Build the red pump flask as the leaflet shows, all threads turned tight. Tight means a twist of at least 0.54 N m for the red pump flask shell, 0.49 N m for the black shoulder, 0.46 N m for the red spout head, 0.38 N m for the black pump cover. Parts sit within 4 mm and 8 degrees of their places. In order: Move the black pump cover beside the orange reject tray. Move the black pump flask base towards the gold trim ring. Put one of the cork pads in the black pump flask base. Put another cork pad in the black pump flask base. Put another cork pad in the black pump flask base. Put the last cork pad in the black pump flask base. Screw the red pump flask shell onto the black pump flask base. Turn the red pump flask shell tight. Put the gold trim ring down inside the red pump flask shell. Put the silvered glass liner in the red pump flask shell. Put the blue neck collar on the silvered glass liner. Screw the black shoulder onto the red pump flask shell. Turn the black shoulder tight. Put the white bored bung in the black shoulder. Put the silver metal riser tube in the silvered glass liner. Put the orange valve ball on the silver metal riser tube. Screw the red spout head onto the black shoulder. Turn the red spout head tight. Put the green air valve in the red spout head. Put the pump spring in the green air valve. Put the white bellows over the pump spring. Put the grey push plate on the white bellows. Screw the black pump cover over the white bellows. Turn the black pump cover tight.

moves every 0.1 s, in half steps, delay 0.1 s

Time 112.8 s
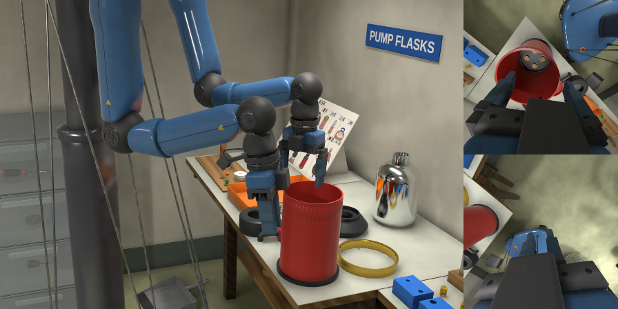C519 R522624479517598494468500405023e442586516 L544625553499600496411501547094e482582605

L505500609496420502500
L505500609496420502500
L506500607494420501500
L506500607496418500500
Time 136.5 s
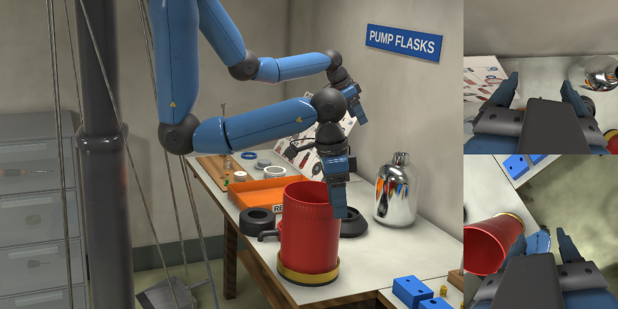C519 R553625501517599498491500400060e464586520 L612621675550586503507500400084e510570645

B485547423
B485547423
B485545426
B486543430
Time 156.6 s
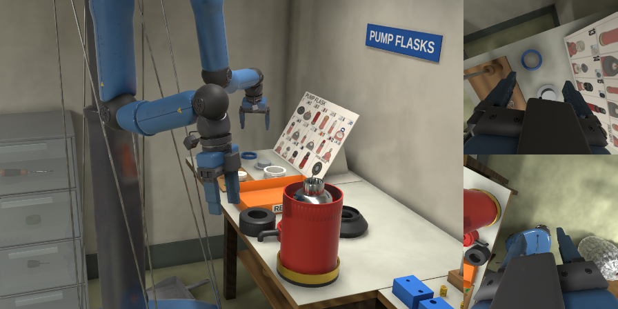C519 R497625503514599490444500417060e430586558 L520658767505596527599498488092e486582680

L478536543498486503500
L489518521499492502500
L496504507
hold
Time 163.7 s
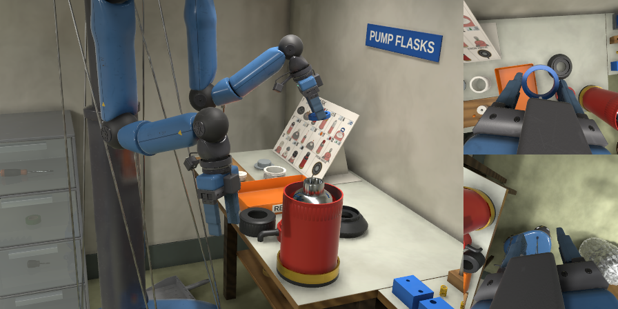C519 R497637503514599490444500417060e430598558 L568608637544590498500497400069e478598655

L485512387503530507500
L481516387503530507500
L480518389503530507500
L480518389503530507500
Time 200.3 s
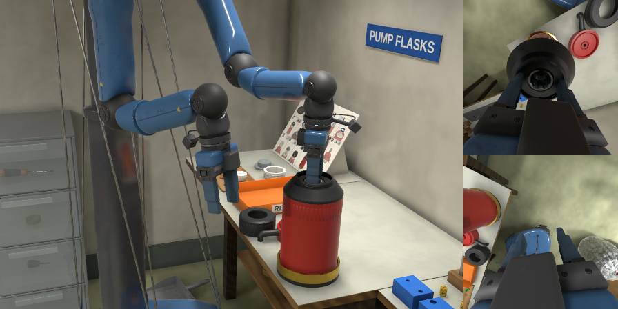C519 R497624503514598490444500417060e430586558 L552625547501600500529500596059e506569612

hold
L501522503
L501502503
L501480506
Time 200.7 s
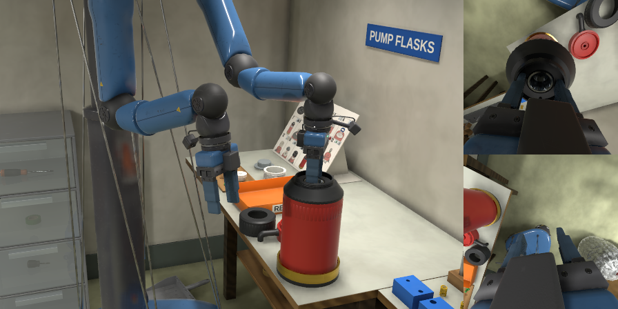C519 R497624503514599490444500417060e430586558 L551625547500600500529500596056e506569613

L511466528500490500500
L518468558500474500500
L523484585500464500500
L528496600500458500500
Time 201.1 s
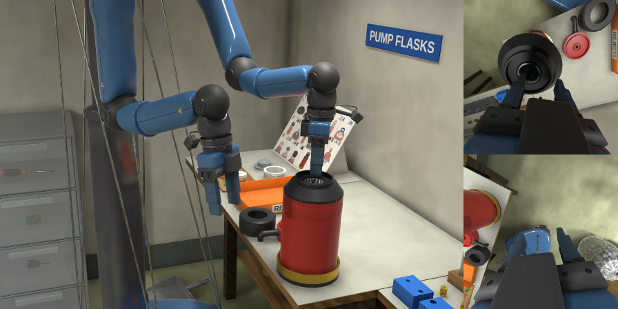C519 R497624502514599490444500417060e430586558 L555619558500600500513500599056e505573620

L531504606500454500503
L533506603500452500500
L532506600502452501500
L532506600502454501504
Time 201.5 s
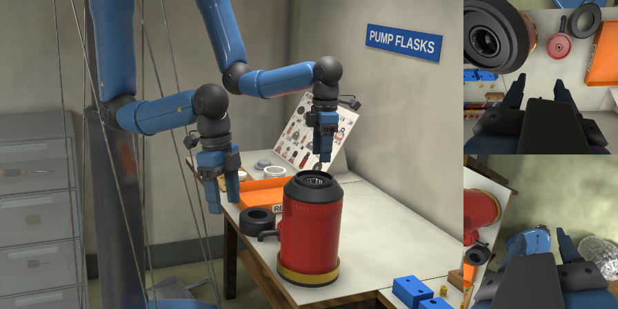C519 R497624503514599490444500417060e430586558 L562620581500600499477500597059e503579632

L531506602502454501500
L530506603501452498500
L530504603501452498500
L531504602500454500500
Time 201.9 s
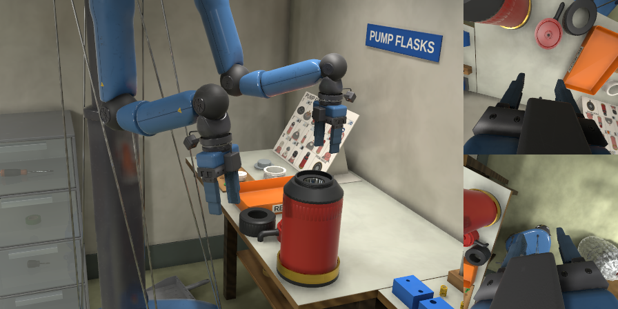C519 R497624503514599490444500417060e430586558 L569621607500600499441500580060e501581642

L531506602502454501503
L528508602502452501500
L519514603501450498500
L507520603501450498500
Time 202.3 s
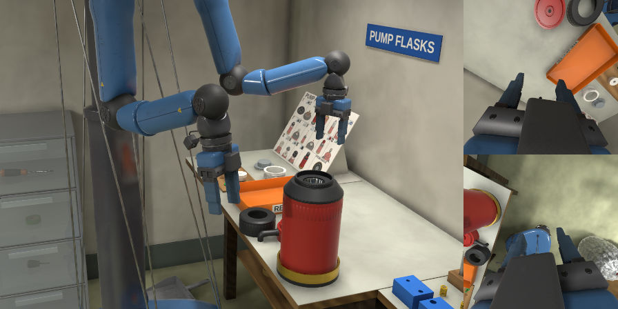C519 R498625502514599490444500417060e430586558 L574623626500600499418500557063e500582649

L490530600502448501500
L473538596502446501500
L463544590501446498503
L456548583501446498500
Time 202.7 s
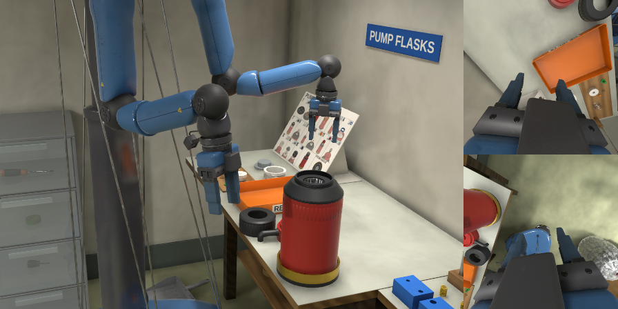C519 R497624503514599490444500417060e430586558 L568633650500600499401500515063e491585654

L451550580502448501500
L449550579502450501504
L451550580500450500500
L451552580500448500500
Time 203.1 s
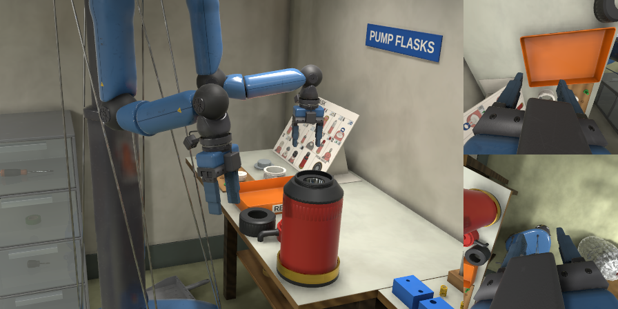C519 R497625503514599490444500417060e430586558 L557644667500600498403500476067e479586656

L451552580503448499500
L451550580503450499500
L451550580502450501500
L451550580500448500503
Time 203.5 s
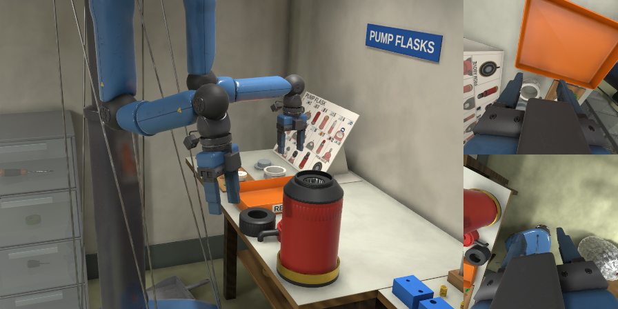C519 R497625503514599490444500417060e430586558 L548654683500600499417500444067e473586655

L452550581500448500500
L452550581502450501504
L452550581502450501500
L453548579502450501500
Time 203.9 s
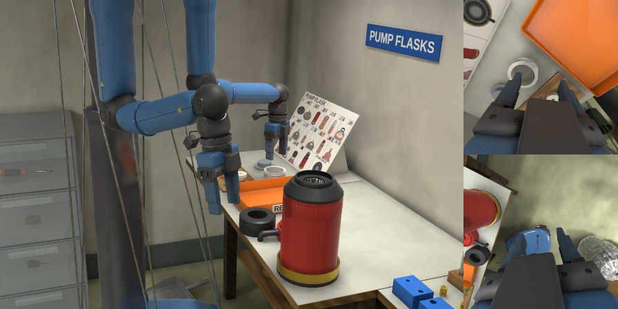C519 R497625503514599490444500417060e430586558 L535666702501600498449499414071e475586654

L461540567502458501500
L471528550503470499500
L485514528503484499500
hold
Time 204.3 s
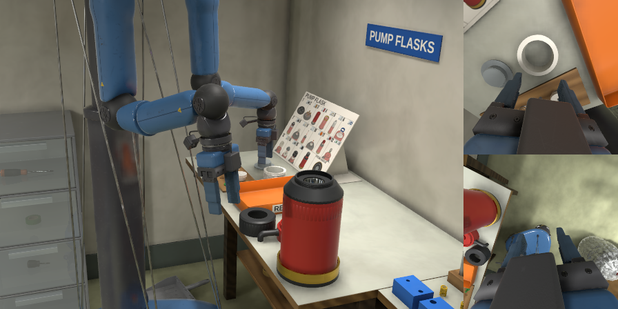C519 R497624503514599490444500417060e430586558 L530672711501600499467500406071e477586657

hold
hold
L500500500
B496496500
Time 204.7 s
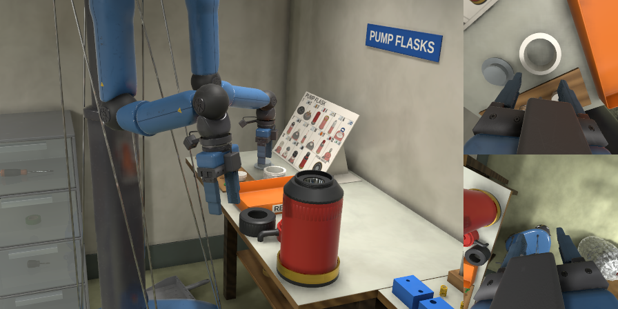C519 R497625502514599490444500417060e430586558 L530672711501600500466500406071e477586657

B488488499
B479480499
B473474499
B470471499
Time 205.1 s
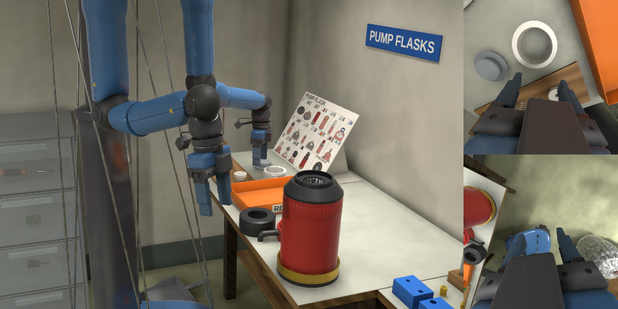C519 R488625499513599490444499417060e420586555 L521672708500600500466500406071e467586653

B471472498
B476477498
B484484499
B493493500
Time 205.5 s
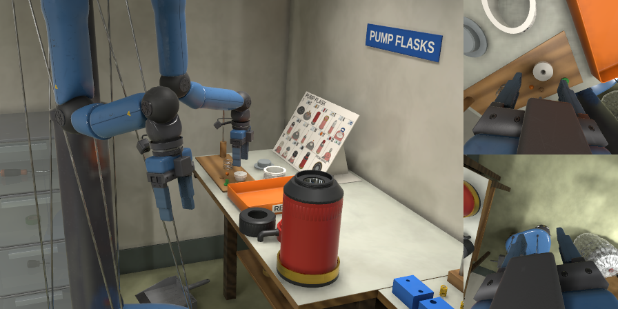C519 R470624493515598490444500417060e405586550 L504671701502600500465501406071e453586648

hold
hold
hold
hold
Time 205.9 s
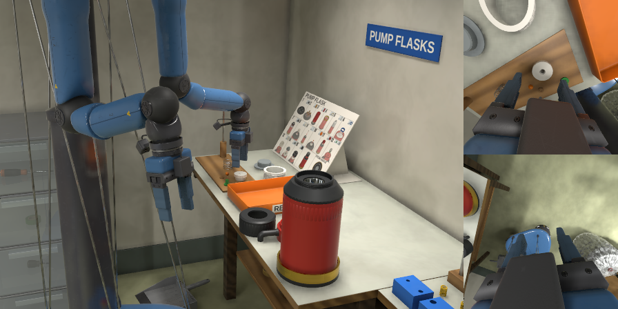C519 R473625494514599490444499417060e405586550 L507672702501600500465500406071e453586648

hold
hold
hold
hold
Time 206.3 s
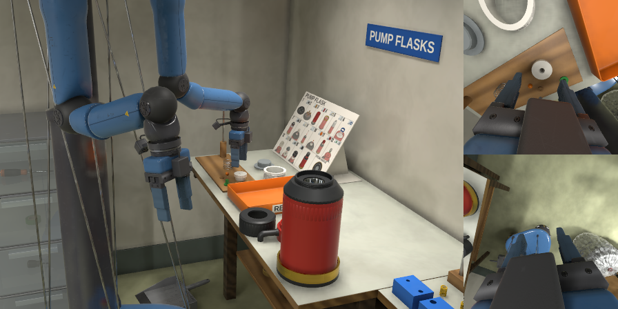C519 R471625493514599490444500417060e405586550 L505671702501600500465500406071e453586648

hold
L506516499500498500500
L507530497499494502500
L505538496499494502500
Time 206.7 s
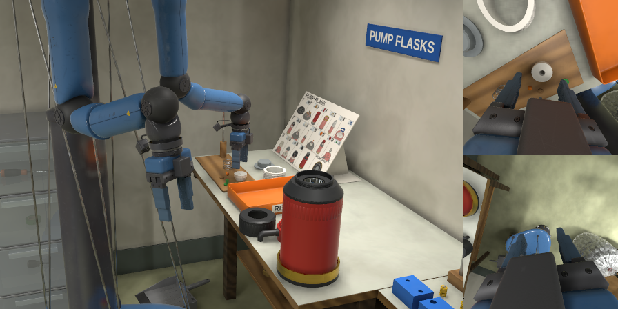C519 R472625494514599490444500417060e405586550 L507676702500600499468499405071e454586650

L505538496502494501500
L504534498
L503528499500500500500
L500516500
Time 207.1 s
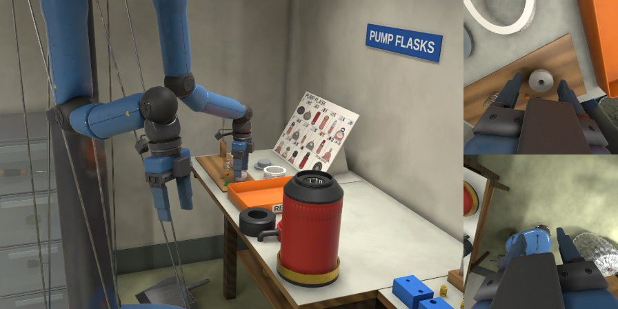C519 R472625494514599490444500417060e405586550 L508683701500600500470500405071e457585652

L500504500
hold
L498500499500500500463
hold
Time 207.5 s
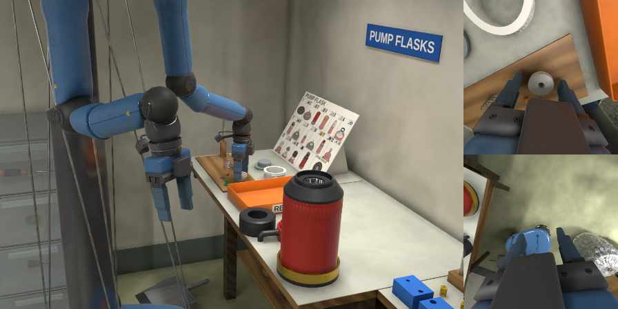C519 R472625493514599490444500417060e405586550 L507683701500600500470500405071e458585653

hold
hold
hold
hold
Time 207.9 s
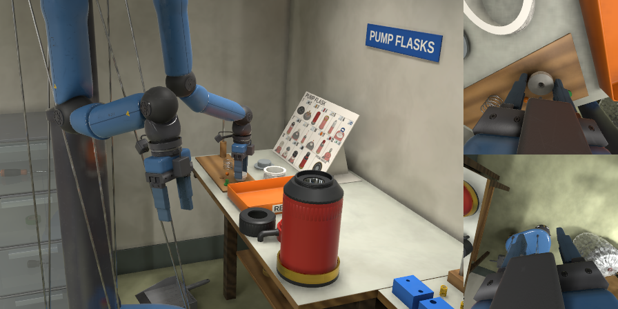C519 R472625494514599490444500417060e405586550 L507683701500600500470500405047e458585653

L500498500
hold
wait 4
L498500499
hold
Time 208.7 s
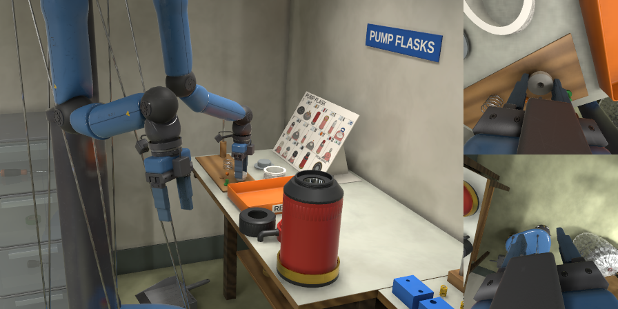C519 R472625494514599490444500417060e405586550 L508683701500600500470500405047e458585652

hold
hold
L501474498
L505448496
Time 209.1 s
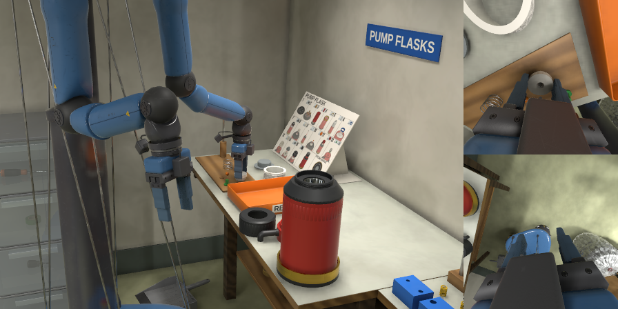C519 R472625494514599490444500417060e405586550 L508679701500600500470500405047e457585652

L520428482502504497500
L534418467501508494500
L541412457501510494500
L545410455503512492500
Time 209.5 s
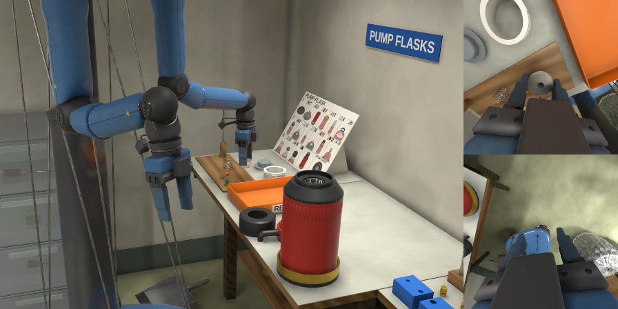C519 R472625493514599490444500417060e405586550 L514664695503600502465503406047e451586646

L546408456503512492500
L548408457501512491500
L549408455501512491500
L547408454503512492500
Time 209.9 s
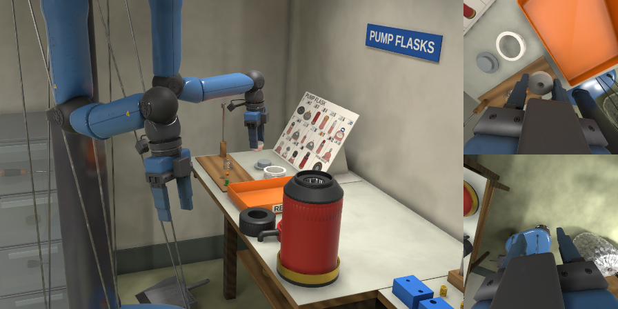C519 R472625494514599490444500417060e405586550 L524644685510599503457507410047e448586645

L547408454503512492500
L547408454501510494500
L548410452501510494500
L546414448503512492500
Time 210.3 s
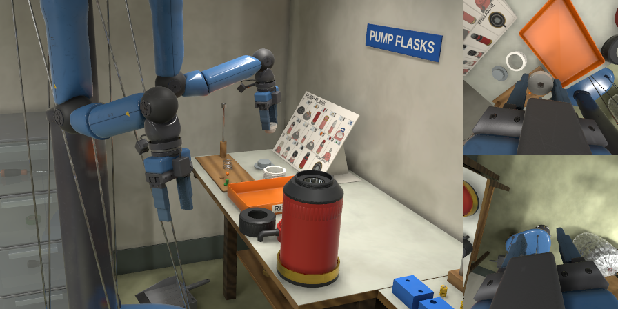C519 R472625493514599490444500417060e405586550 L536621674516599505450512415047e452586647

L538424434503516492500
L532438418500518493500
L522458403498520496500
L512476392497524501500
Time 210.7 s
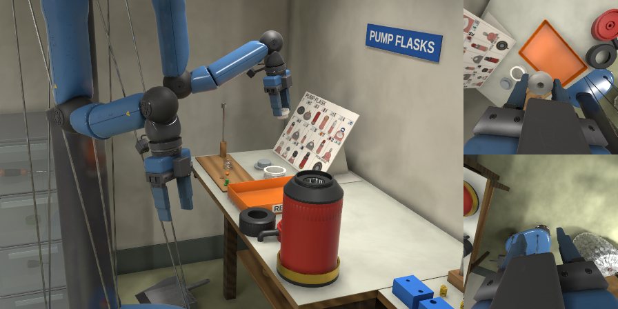C519 R472625494514599490444500417060e405586550 L542609655521598503439515423047e457586647

L504490387497524501500
L501498388497522501500
L499502387497524501500
L499502387494524501500
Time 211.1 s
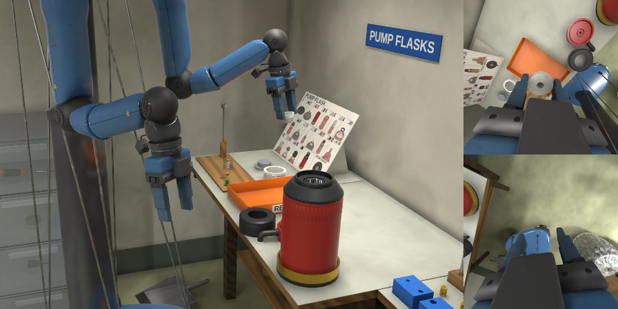C519 R472625493514599490444500417060e405586550 L542609630520598498426514435047e459585645

L499502387494522501500
L499502387497522501500
L499502387497524501500
L499502387496524500500
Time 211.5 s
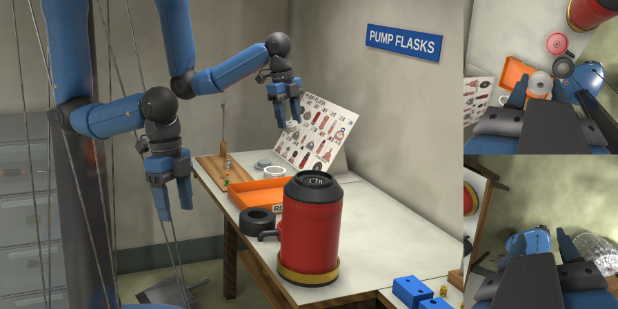C519 R472625494514599490444500417060e405586550 L542609608519598494417513446047e464585641

L504502387496524500500
L507504387497522501500
L510508389501516506500
L515512392505510510500
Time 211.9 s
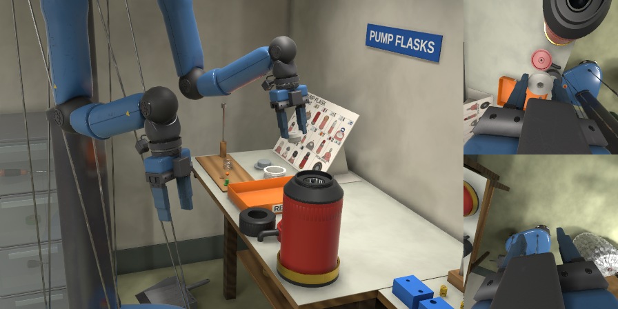C519 R472625494514599490444500417060e405586550 L543610584516598490409511459047e473582632

L521514393506508513500
L525516395508506514500
L526518396509504512500
L526516401509504512500
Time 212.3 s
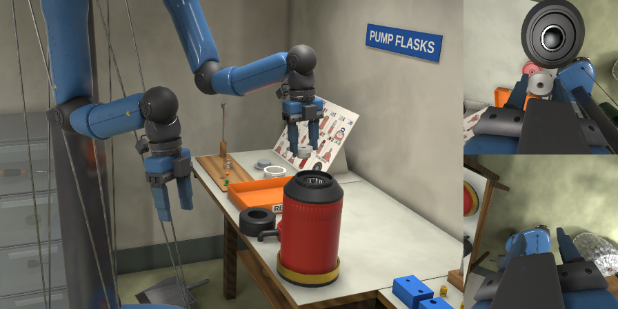C519 R472625493514599490444500417060e405586550 L549614558504600497406503465047e487572615

L522514419506502509500
L515510441503502507500
L509506470
hold
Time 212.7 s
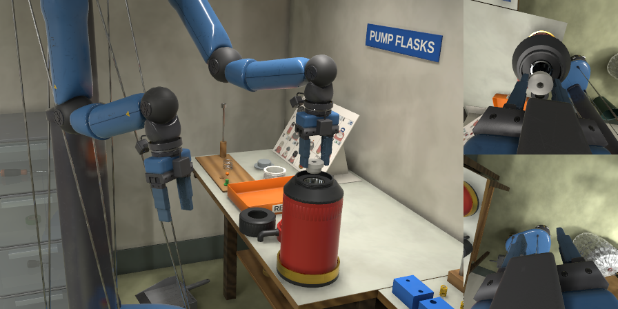C519 R472625493514599490444500417060e405586550 L552615547500600500406500466047e495562604

L499500502500500500500
hold
hold
hold
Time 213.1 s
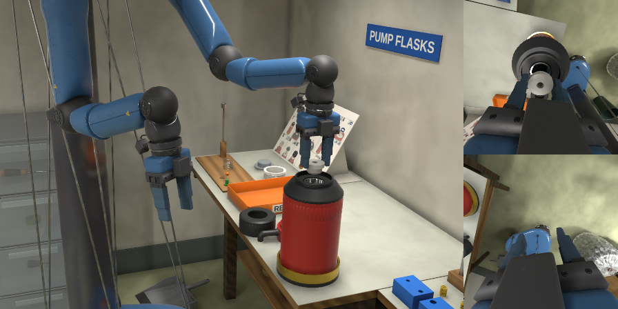C519 R472625494514599490444500417060e405586550 L552615547500600500406500466047e495562604

L501502498
L502504497
L501506498
L500506500
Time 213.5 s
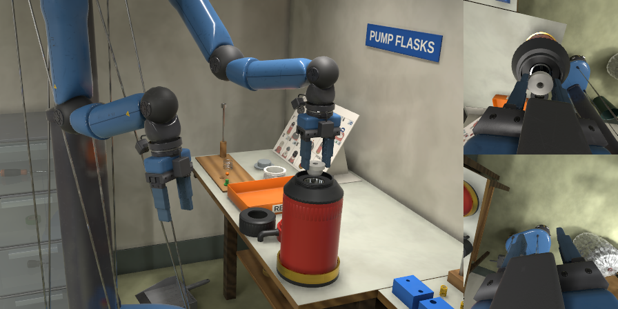C519 R472625493514599490444500417060e405586550 L552616547500600500406500466047e495562603

L499508502
L500510500
L500510500
L500508500
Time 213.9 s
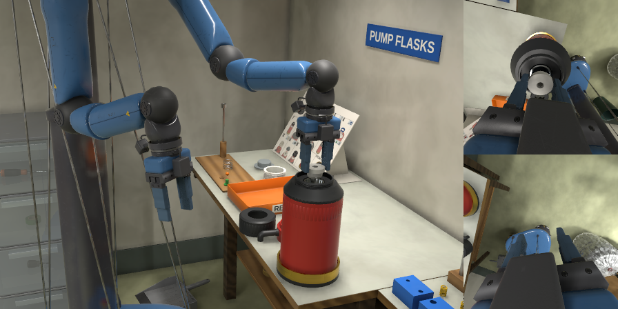C519 R472625493514599490444500417060e405586550 L552618547500600500406500466047e495562603

L500508500
L500508500
L500508500
L499510502
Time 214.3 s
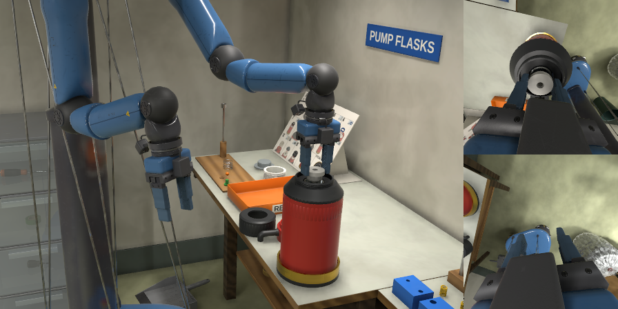C519 R472625493514599490444500417060e405586550 L552621547500600500406500466047e495562603

L499510502
L500508500
L500508500
L500510500
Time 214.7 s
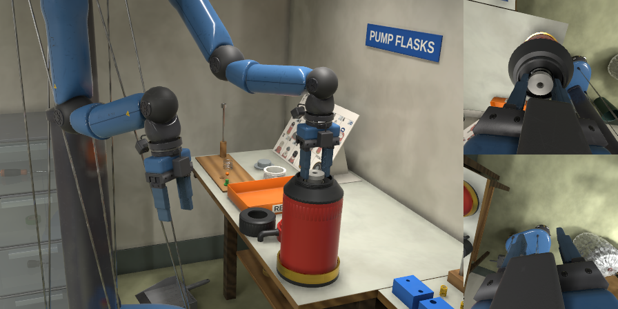C519 R472625493514599490444500417060e405586550 L552623547500600500406500466047e495562603

L500510500
L499514502
hold
hold
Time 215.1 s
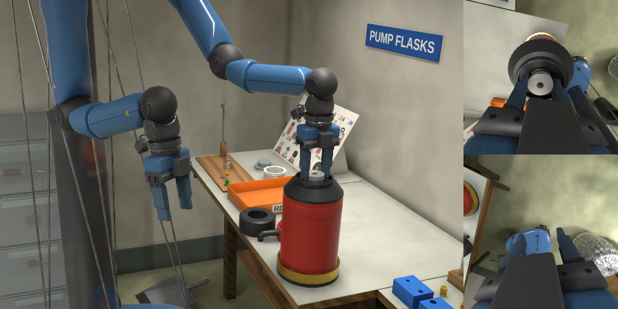C519 R471624494514598490444500417060e405586550 L552623547500600499406500466047e496561603

L503502499
hold
hold
L500502500
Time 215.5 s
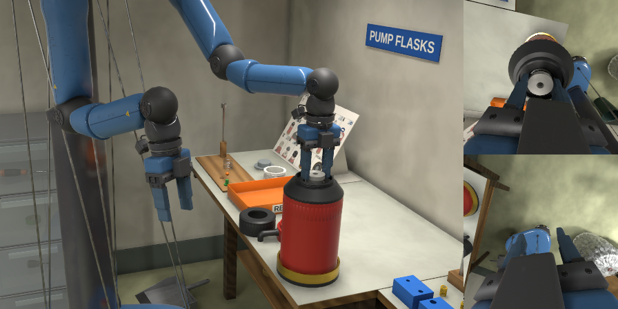C519 R472625493514599490444500417060e405586550 L552623547500600500406500466047e496561603

hold
L500500500
hold
hold
hold
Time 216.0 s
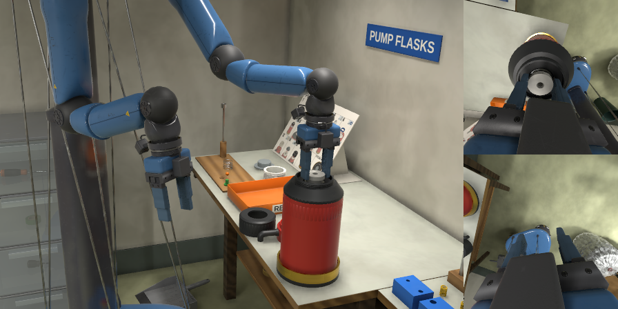C519 R472625493514599490444500417060e405586550 L552623547500600500406500466047e496562603

hold
hold
hold
hold
L500500500500500500510
L500500500500500500508
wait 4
